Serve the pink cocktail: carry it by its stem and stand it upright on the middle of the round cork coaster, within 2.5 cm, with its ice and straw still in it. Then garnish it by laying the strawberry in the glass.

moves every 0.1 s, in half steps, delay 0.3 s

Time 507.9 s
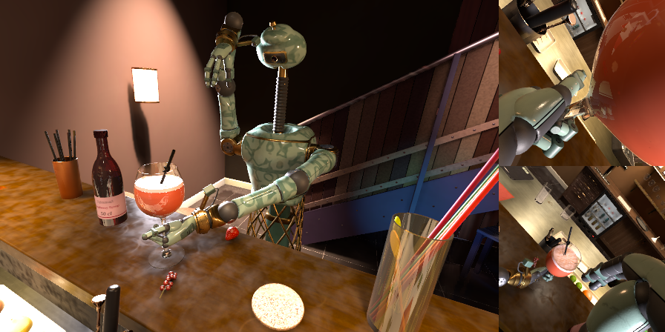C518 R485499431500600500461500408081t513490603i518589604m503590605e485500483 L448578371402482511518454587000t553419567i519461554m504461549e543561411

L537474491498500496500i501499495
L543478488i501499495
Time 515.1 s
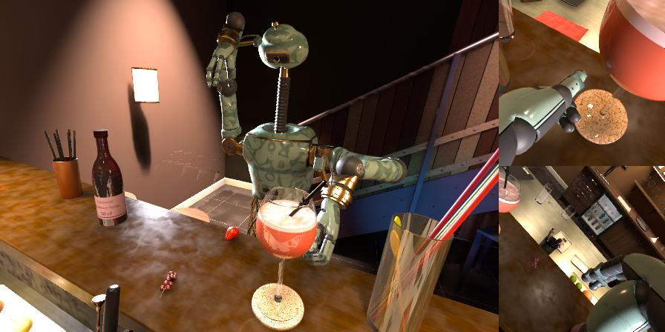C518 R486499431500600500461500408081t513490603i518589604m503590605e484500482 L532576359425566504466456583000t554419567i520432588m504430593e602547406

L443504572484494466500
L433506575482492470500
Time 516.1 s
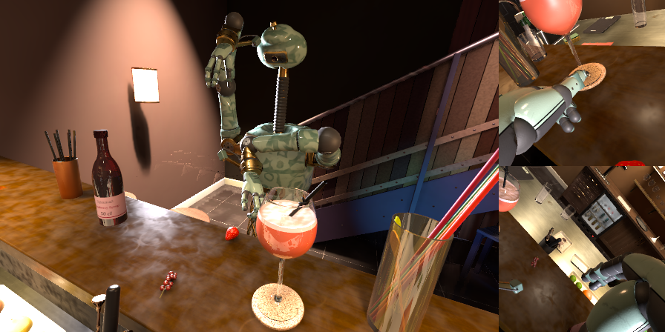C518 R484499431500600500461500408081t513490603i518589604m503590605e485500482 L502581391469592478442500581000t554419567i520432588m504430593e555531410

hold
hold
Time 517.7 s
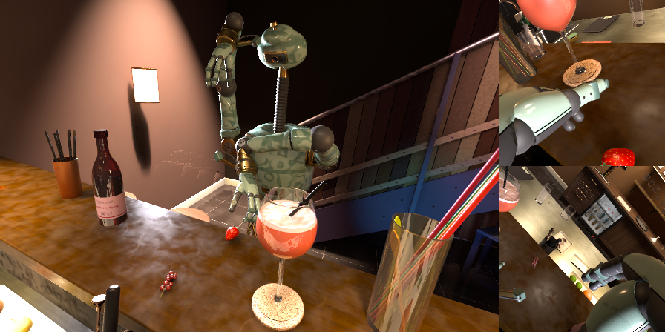C518 R485499431500600500461500408081t513490603i518589604m503590605e485500482 L502581392469592478442500581026t560458593i519419603m504422600e554531410

Lt489511497
Lt495505498
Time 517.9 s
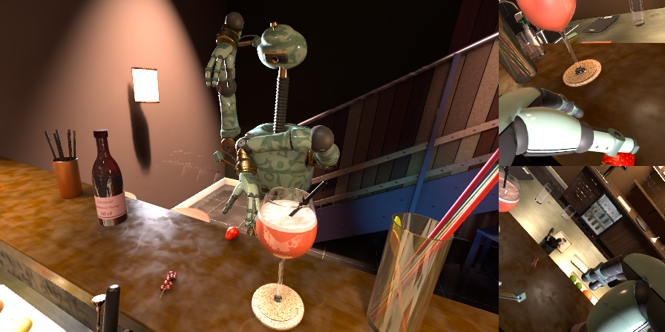C518 R485499431500600500461500408081t513490603i518589604m503590605e485500482 L502582392469592478442500581075t525500606i518413605m503412605e554531410

L500506502t497490501i500510501m500510500
L496518501t498484501i500512501m500512500
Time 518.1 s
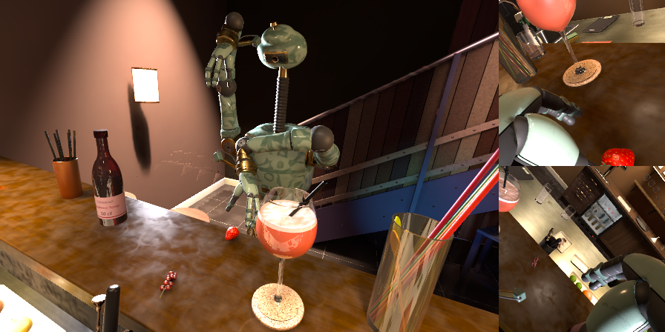C518 R485499431500600500461500408081t513490603i518589604m503590605e485500482 L502582392469592478442500581081t516509604i518412604m503411605e554531410

L492530497t499485501i500511500m500511500
L489538495t500489500i500509500m500511500
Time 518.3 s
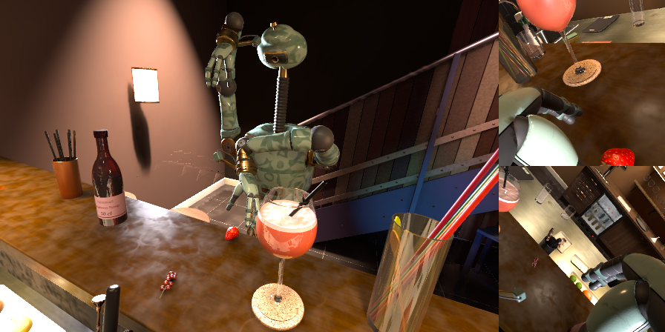C518 R485499431500600500461500408081t513490603i518589604m503590605e485500482 L501582392469592478442500581081t513508604i518414605m503413606e554532410

L490538497t500495500i500509500m500511500
L494532499t500496500i500504500m500505500
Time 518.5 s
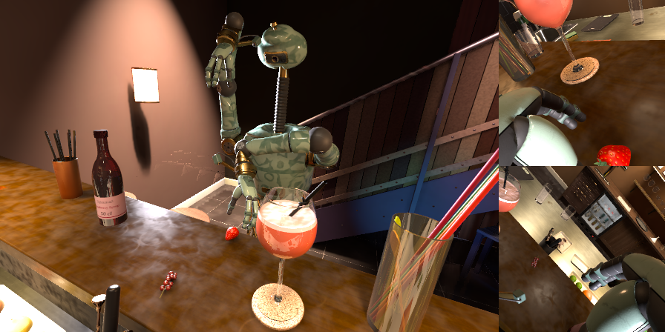C518 R485499431500600500461500408081t513490603i518589604m503590605e485500482 L500585391469592478442500581061t513496605i518424606m503421606e553533410

L500524500i500503500m500504500
L502516502i500499500m500500499
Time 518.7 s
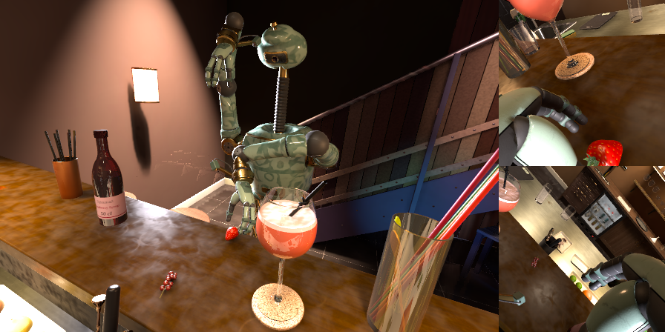C518 R485499431500600500461500408081t513490603i518589604m503590605e485500482 L499590391469593478442500581051t513492605i518429606m503428606e551536410

L504508503t500499500i500502500m500502500
Li500500499m500501500
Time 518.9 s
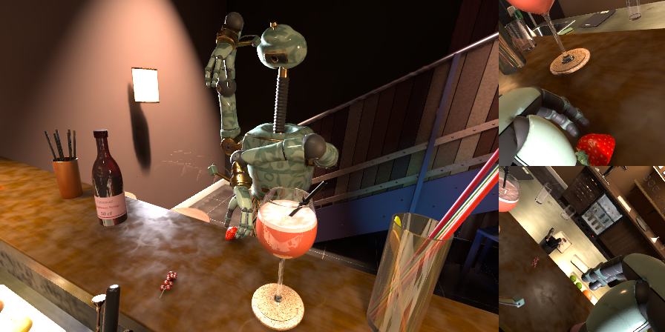C518 R485499431500600500461500408081t513490603i518589604m503590605e485500482 L498593391469593478442500581048t513490605i518431606m504430606e550537410

Li500501500
L502500500t500499500
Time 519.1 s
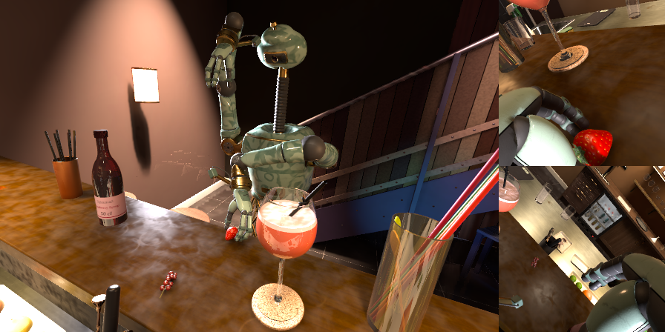C518 R485499431500600500461500408081t513490603i518589604m503590605e485500482 L498594391469592478442500581047t513490605i518431606m504431605e550538410

hold
hold
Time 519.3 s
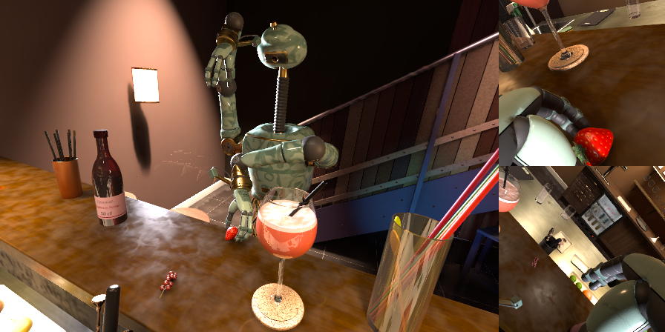C518 R485499431500600500461500408081t513490603i518589604m503590605e485500482 L498594391469592478442500581046t513490605i518432605m504432605e550538410

hold
hold
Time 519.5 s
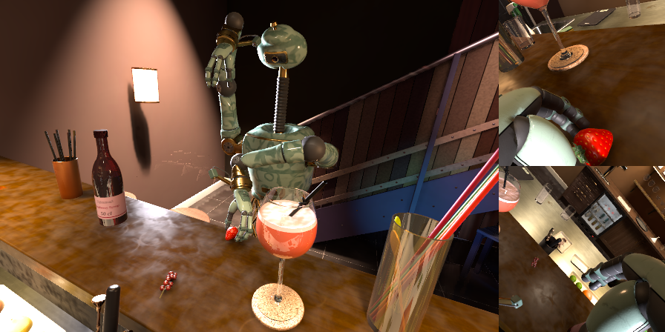C518 R485499431500600500461500408081t513490603i518589604m503590605e485500482 L498594391469592478442500581045t513489605i518432606m504432605e550538410

L506500501
hold
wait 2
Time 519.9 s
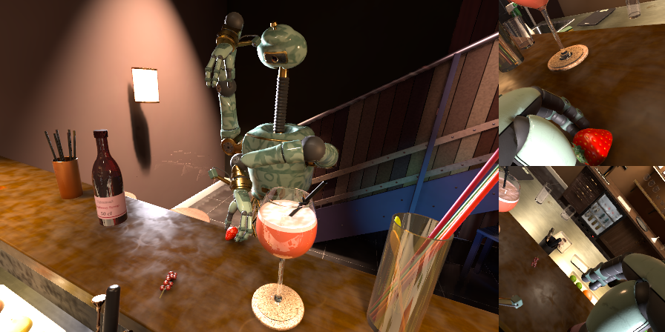C518 R485499431500600500461500408081t513490603i518589604m503590605e485500482 L498594391469592478442500581045t513489605i518432606m504432605e550538410

Lt500496500i500505500m500505500
hold
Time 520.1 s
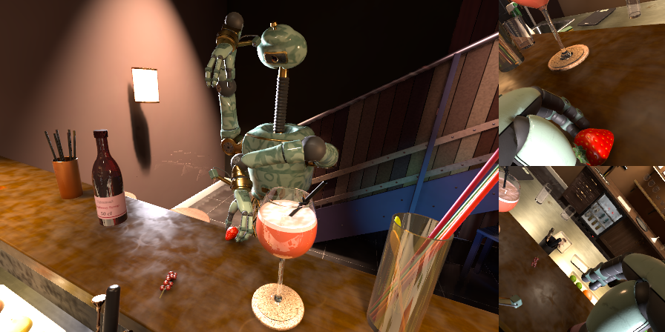C518 R485499431500600500461500408081t513490603i518589604m503590605e485500482 L499594391469592478442500581045t513489605i518432606m504432605e550538410

Lt500495500i500506500m500505500
Lt500495500i500506500m500505500
Lm500505500
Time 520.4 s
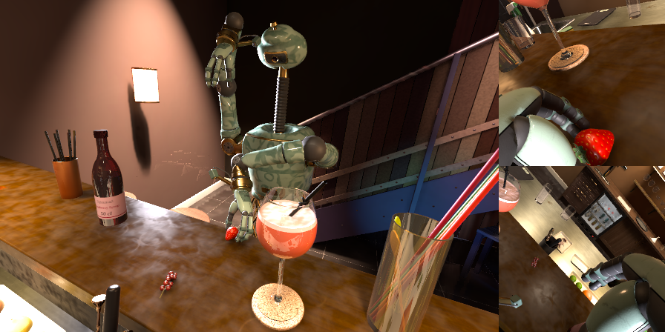C518 R485499431500600500461500408081t513490603i518589604m503590605e485500482 L499594391469592478442500581041t513487605i518434606m504434605e550538410

Lt500499500m500501500
Lt500498500i500503500m500501500
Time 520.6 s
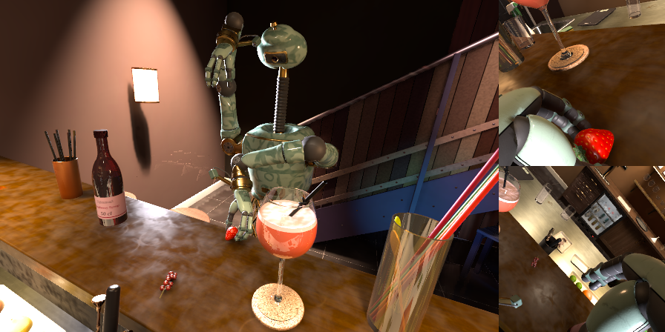C518 R485499431500600500461500408081t513490603i518589604m503590605e485500482 L499594391469592478442500581035t513485605i518438606m504437605e550538410

Li500503499
Lt500497499
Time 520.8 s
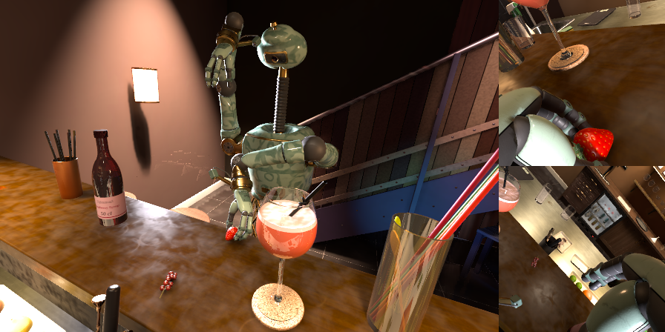C518 R485499431500600500461500408081t513490603i518589604m503590605e485500482 L499594391469592478442500581030t513483605i518440606m504441605e550538410

Li500503499
L504492501m500501500
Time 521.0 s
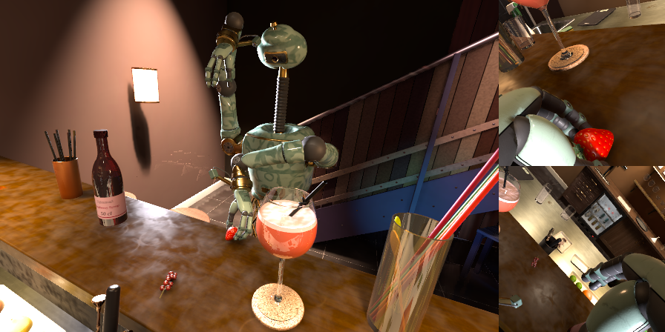C518 R485499431500600500461500408081t513490603i518589604m503590605e485500482 L499594391469592478442500581030t513483605i518441606m504440605e550538410

L504478501
L506458497
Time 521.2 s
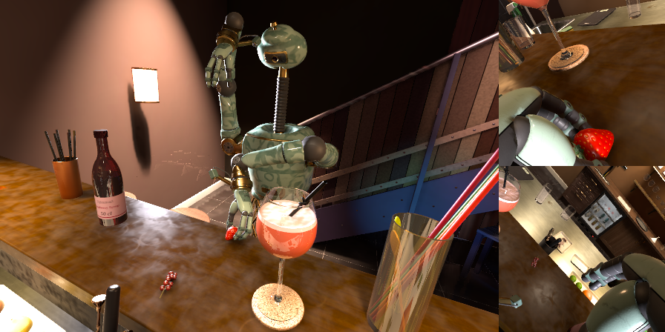C518 R485499431500600500461500408081t513490603i518589604m503590605e485500482 L499594391469592478442500581028t513482605i518442605m504441605e550538410

L509440491498498500500
L514424482492496499500
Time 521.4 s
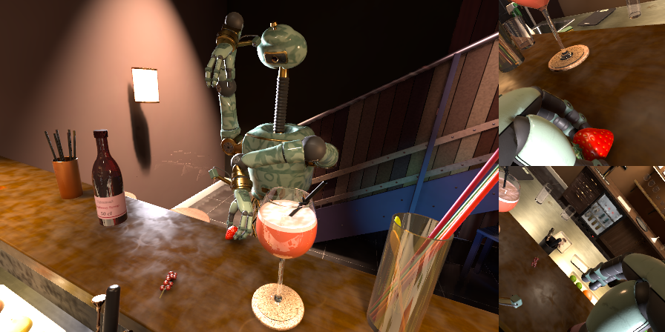C518 R485499431500600500461500408081t513490603i518589604m503590605e485500482 L499593390469593478442500581028t513482604i518442605m504441605e551537410

L520412471486492500500
L525410462484488500500
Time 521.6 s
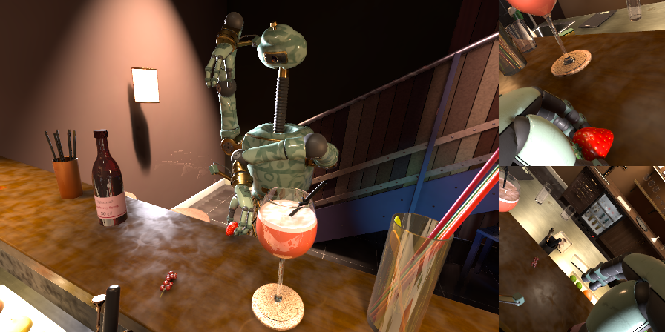C518 R485499431500600500461500408081t513490603i518589604m503590605e485500482 L499587390469592478442500581028t513482604i518442605m504442605e552533410

L529412456482488498500e514460518
L532414448482488498500e514464518
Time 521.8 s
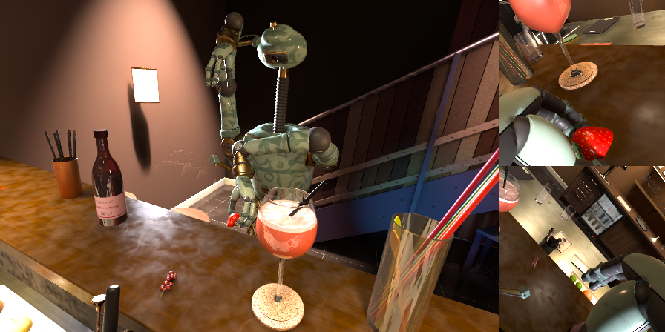C518 R485499431500600500461500408081t513490603i518589604m503590605e485500482 L501578387470592474440503580027t513482604i518442605m504442605e554529412

L533418443482488498500
L535422441482488498500
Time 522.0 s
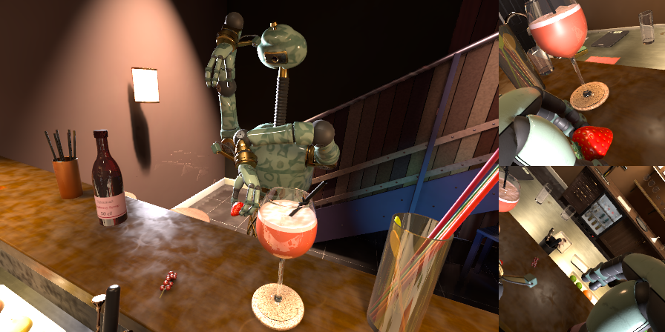C518 R485499431500600500461500408081t513490603i518589604m503590605e484500482 L503568382471590467436508577027t513482604i518442605m504442605e556524414

L537424439480488499500
L538428437480488501500
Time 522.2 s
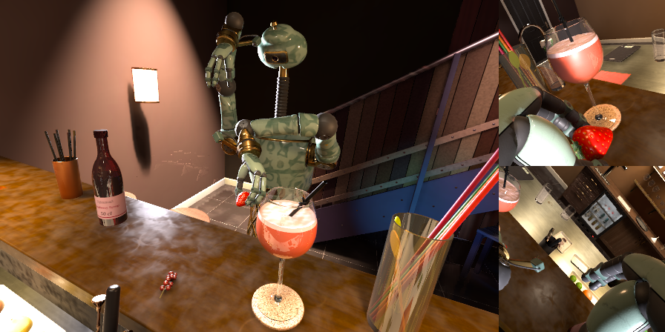C518 R485499431500600500461500408081t513490603i518589604m503590605e484500482 L507558376474588460433513573027t513482604i518442605m504442605e558521415

L540432434482486500500
L541436430484488498500
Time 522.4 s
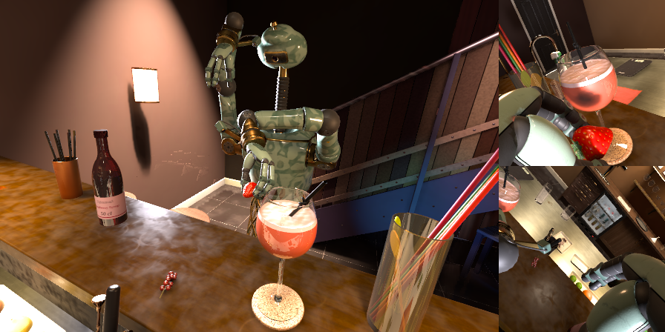C518 R485499431500600500461500408081t513490603i518589604m503590605e484500482 L510550368476585453430519569027t513482604i518442605m504442605e559519416

L541442428486490498500
L540464432488492500500
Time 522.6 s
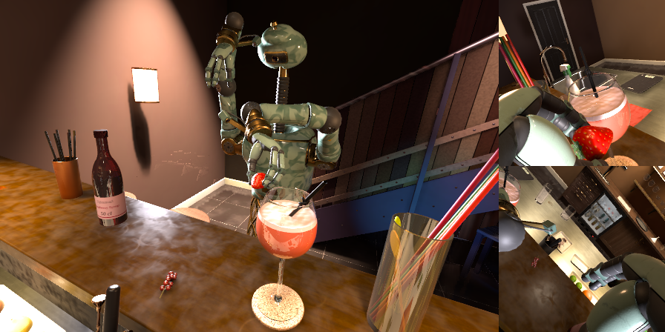C518 R485499431500600500461500408081t513490603i518589604m503590605e484500482 L515542361479581446426523564027t513482604i518442605m504442605e559519417

L535496441
L525518458
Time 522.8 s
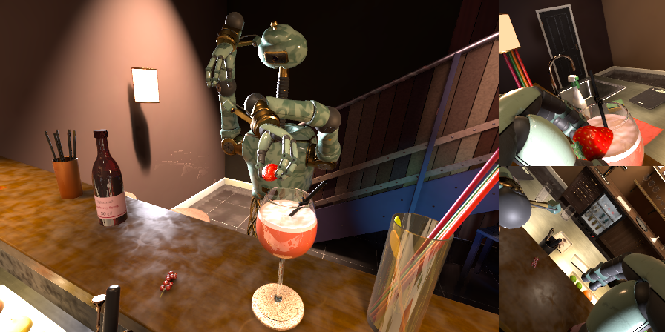C518 R485499431500600500461500408081t513490603i518589604m503590605e484500482 L519534352482579441424527559027t513482604i518442605m504442605e558520417

L514530482
L508530497
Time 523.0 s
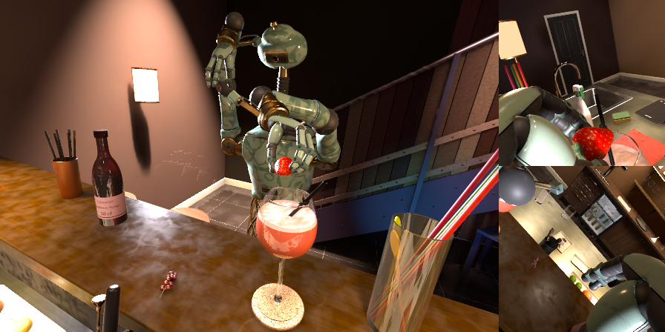C518 R485499431500600500461500408081t513490603i518589604m503590605e484500482 L523531345484577438422529556027t513482604i518442605m504442605e557522415

L502526504
L501516506
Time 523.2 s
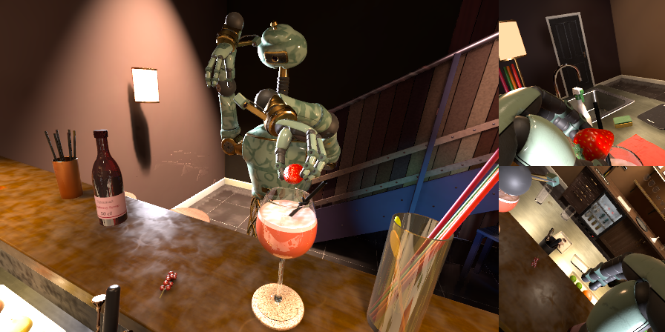C518 R485499431500600500461500408081t513490603i518589604m503590605e484500482 L525534340484576438422529556027t513482604i518442605m504442605e559523414

L501508506
hold
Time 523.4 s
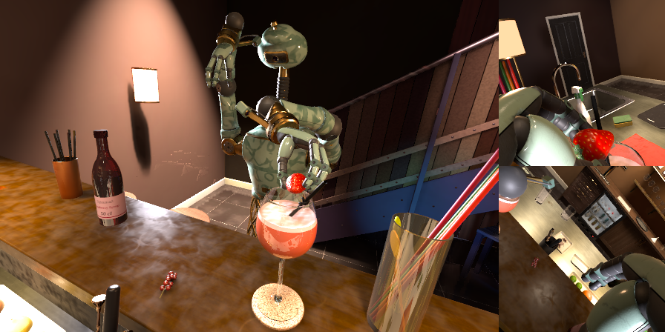C518 R485499431500600500461500408081t513490603i518589604m503590605e484500482 L526537340484576437422529556027t513482604i518442605m504442605e560523413

L502500504
hold
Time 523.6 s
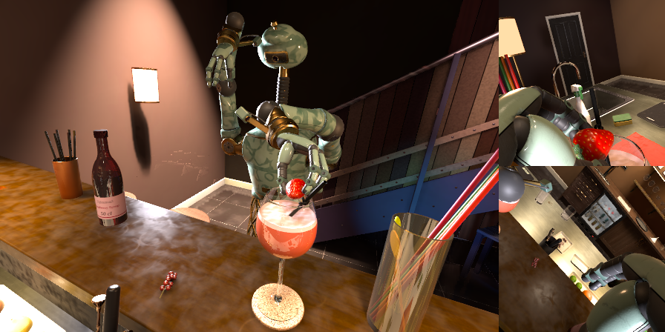C518 R485499431500600500461500408081t513490603i518589604m503590605e484500482 L526539340483576437422529556027t513482604i518443605m504442605e560524413

Li500501500
Lt500501500i500498500m500497500
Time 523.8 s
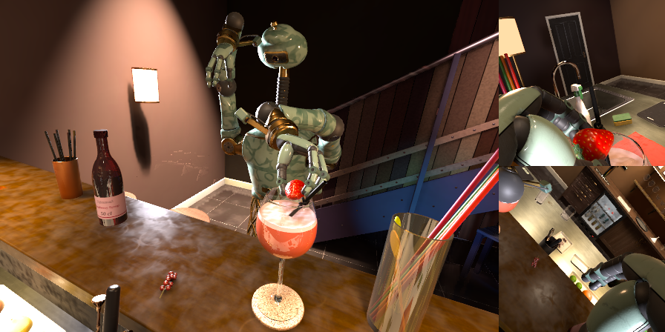C518 R485499431500600500461500408081t513490603i518589604m503590605e484500482 L526539340484576437423529556027t513482604i518443605m504442605e560524413

Lt500503500i500495500m500495500
Lt500504500i500494500m500495500
hold
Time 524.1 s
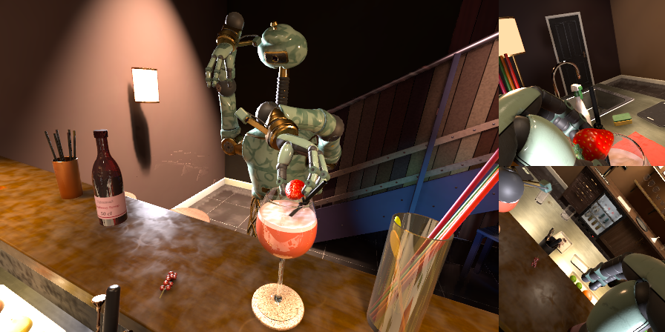C518 R485499431500600500461500408081t513490603i518589604m503590605e484500482 L526539340483576437423529556028t513482604i518442605m504442605e560524413

hold
L502496504
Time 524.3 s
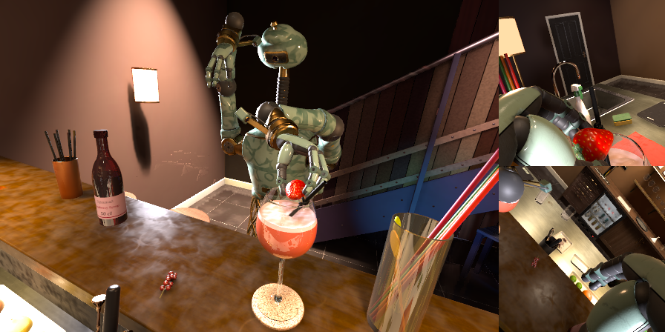C518 R485499431500600500461500408081t513490603i518589604m503590605e484500482 L526539340483576437423529556033t512483604i518439605m504438605e560524413

L502488504
L502474504
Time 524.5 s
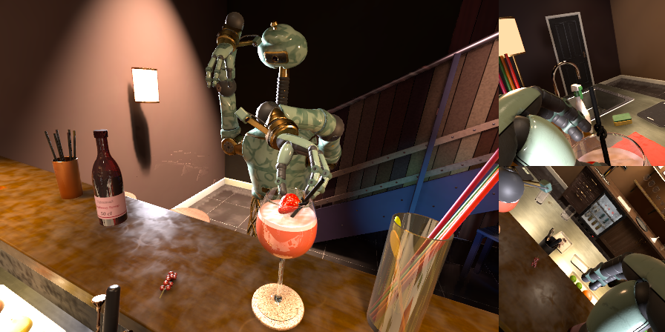C518 R485499431500600500461500408081t513490603i518589604m503590605e484500482 L526539340483576437423529556037t512485604i518436605m504436605e560524413

L502460504
L501454506
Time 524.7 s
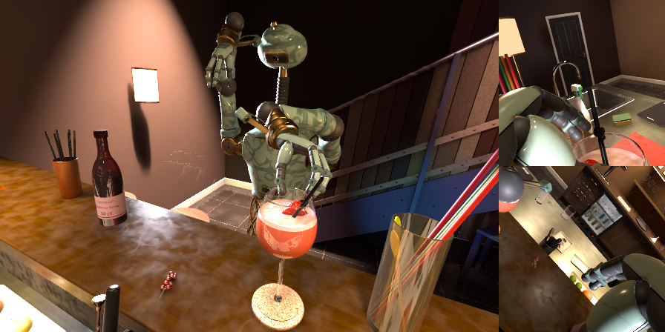C518 R485499431500600500461500408081t513490603i518589604m503590605e484500482 L526538340484576437422529556037t512486604i518436605m504436605e560523413

L501456506
L502470504
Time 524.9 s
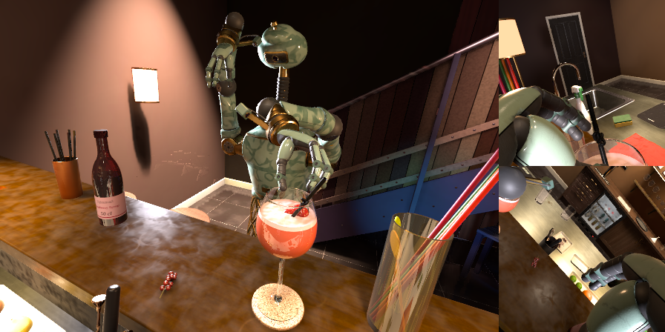C518 R485499431500600500461500408081t513490603i518589604m503590605e484500482 L526534340483576437423529556037t512486604i518436605m504436605e558523414

L502488504
hold
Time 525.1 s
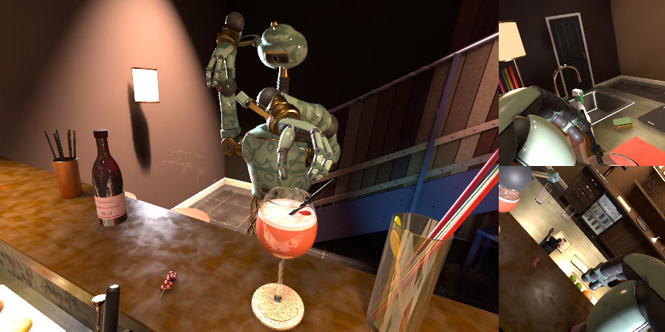C518 R485499431500600500461500408081t513490603i518589604m503590605e485500482 L525529340483576438423529556038t512486604i518436605m504436605e554523416

hold
hold
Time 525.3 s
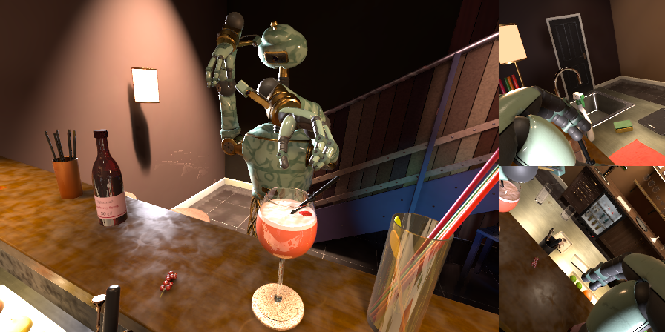C518 R485499431500600500461500408081t513490603i518589604m503590605e484500482 L525526340484576438423529556038t512486604i518436605m504436605e551524417

hold
L502486518t500504500i500496500m500496500
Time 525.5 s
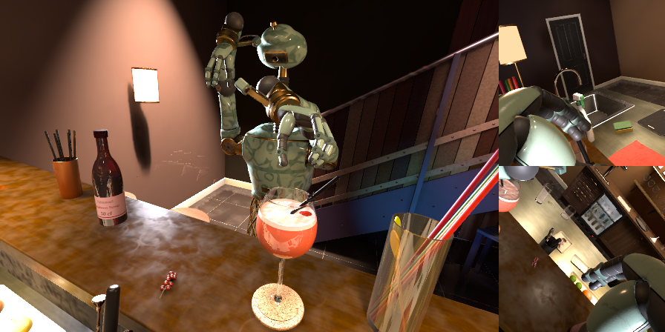C518 R485499431500600500461500408081t513490603i518589604m503590605e484500482 L525526340484576437423529556038t512486604i518436605m504436605e551524417

L498472533t500512500i500488500m500487500
L491466554t500520500i500480500m500480500
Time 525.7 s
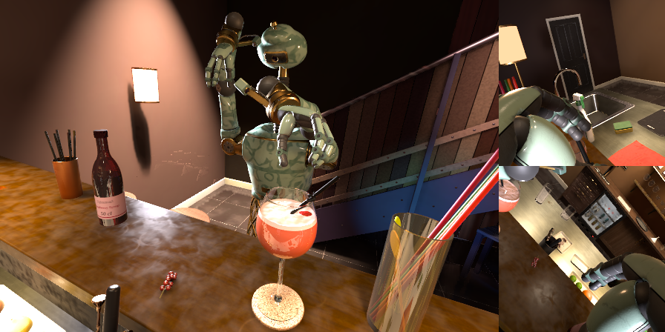C518 R485499431500600500461500408081t513490603i518589604m503590605e484500482 L525526340484576437423529556038t512486604i518436605m504436605e551524417

L487468570t500521499i500482500m500479500
L486476578i500488499
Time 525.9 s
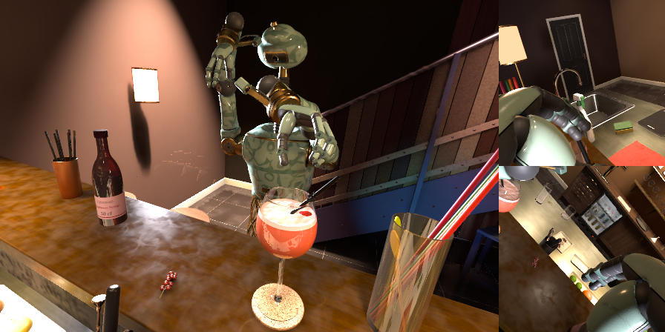C518 R485499431500600500461500408081t513490603i518589604m503590605e484500482 L525524341483576437423529556042t512488604i518433605m504434605e550523419

L484486579i500495499
L488492560
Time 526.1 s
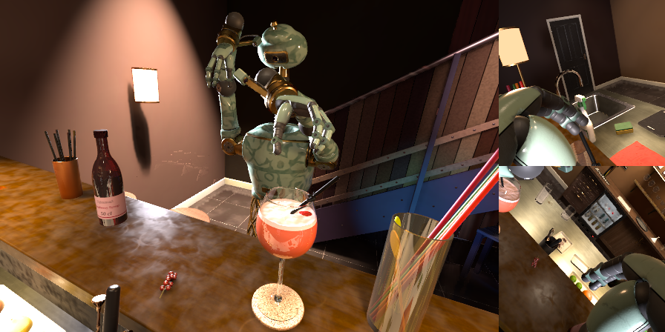C518 R485499431500600500461500408081t513490603i518589604m503590605e485500482 L523520347483576437423529556069t512501605i518419606m504420606e552519421

L493498539
L499500520
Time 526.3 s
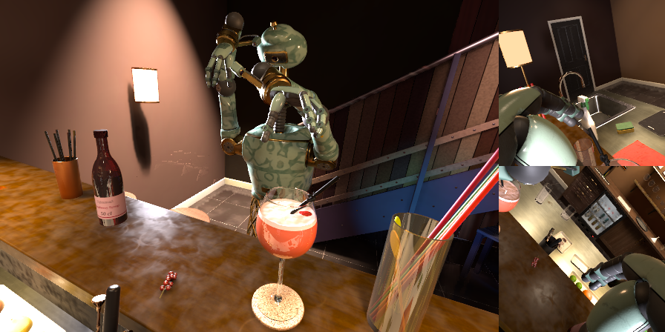C518 R485499431500600500461500408081t513490603i518589604m503590605e484500482 L521517356484576437423530556081t512510603i518413605m503411606e554515424

hold
hold
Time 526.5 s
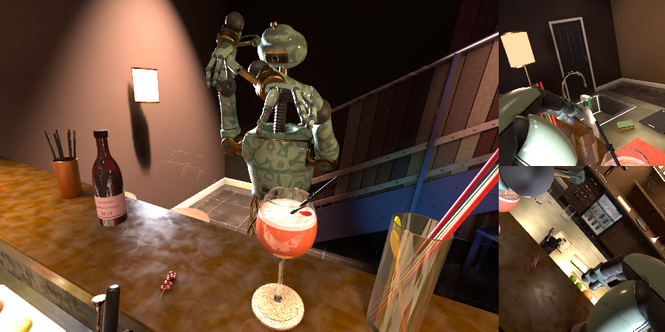C518 R485499431500600500461500408081t513490603i518589604m503590605e484500482 L519516362484576437423530556081t512511603i518412605m503411606e555514425

L504502503
hold
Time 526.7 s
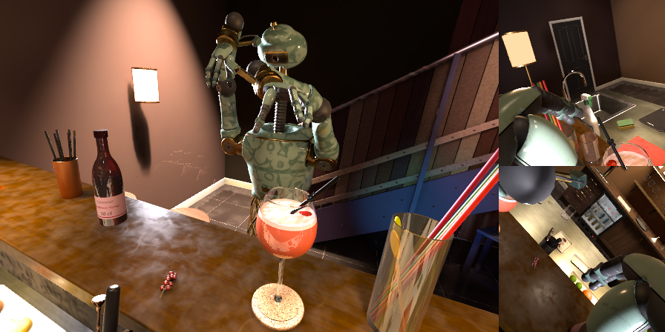C518 R485499431500600500461500408081t513490603i518589604m503590605e484500482 L519516363484576437423529556081t512511603i518413605m503411606e555513425

hold
hold
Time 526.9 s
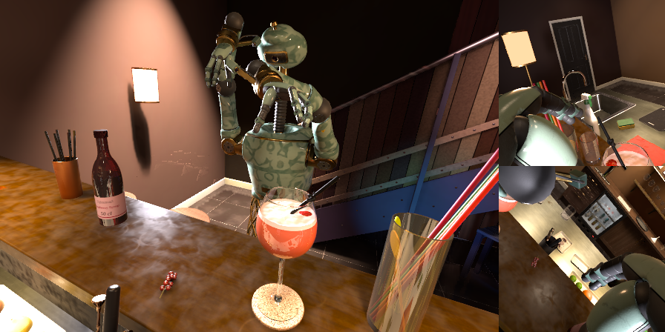C518 R485499431500600500461500408081t513490603i518589604m503590605e484500482 L519516363484576437423529556081t512511603i518413605m503411606e555513425

hold
L502502502
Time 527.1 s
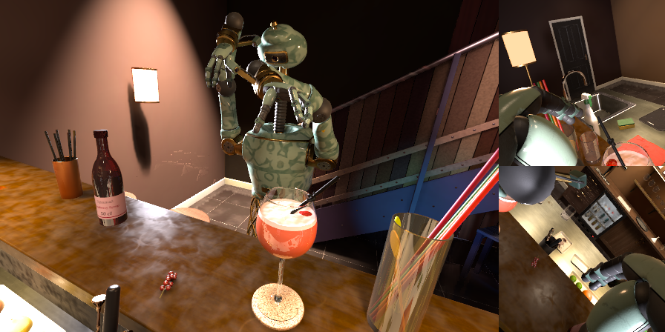C518 R485499431500600500461500408081t513490603i518589604m503590605e484500482 L519516363483576437422529556081t512511603i518413605m503411606e555513425

hold
hold
